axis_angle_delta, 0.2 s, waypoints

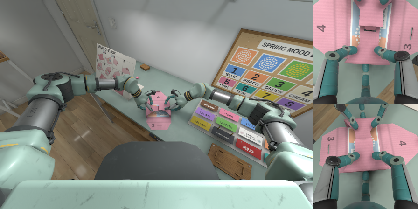R 526 -74 49, 4 71 -70, 84 -41 -36, 49, tips 0 -25 147, 22 13 146, -41 24 147. L 529 53 38, 2 -40 -92, -83 -52 20, 45, tips 0 31 146, 26 -15 147, -26 -15 147. Base. Head 0 52. Camera 102 -1 620, 61 0 -79, 0 -100 0

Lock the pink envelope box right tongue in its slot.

right position: 0.0 -0.6 0.3; rotation: 0.99 -0.13 -0.01 3.4; gripper: 4.9; index: 0.0 0.0 0.0; middle: 0.0 0.0 0.0
left position: 0.1 0.8 0.5; rotation: -1.00 -0.08 0.00 6.3; gripper: 4.0; thumb: 0.0 -0.1 0.0; index: -0.3 0.1 -0.1; middle: 0.3 0.0 -0.1
head: -0.2 0.0
